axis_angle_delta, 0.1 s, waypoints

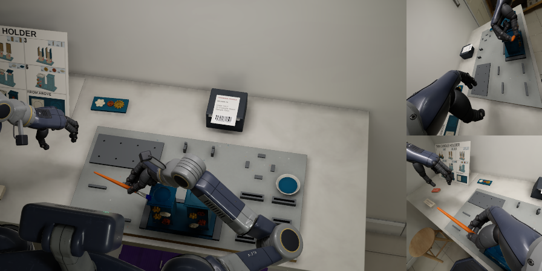R 391 13 189, -38 59 -71, 92 30 -24, 3, tips 17 37 124, 24 56 127, 6 54 124, -10 42 57, -20 38 53. L 483 241 221, 1 0 -100, -58 82 0, 60, tips 14 -9 124, 24 -84 125, 6 -84 125, -10 -40 66, -21 -39 60. Base. Camera -415 -357 1621, 57 12 -81, 18 -98 -2

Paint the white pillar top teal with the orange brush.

right position: 2.0 0.4 0.5; rotation: 0.49 -0.77 0.40 0.3; gripper: 0.0; thumb: 0.5 4.1 -2.4; index: -0.6 -2.2 -1.0; middle: -0.1 -1.7 -1.0; ring: 0.1 0.0 0.0; little: 0.1 0.0 0.0
left position: 0.0 -0.1 0.0; gripper: 6.0; thumb: 0.0 0.0 0.0; index: 0.1 0.1 0.0; ring: 0.0 -0.1 -0.1; little: 0.0 0.0 0.0
base: 0.0 0.0 0.0
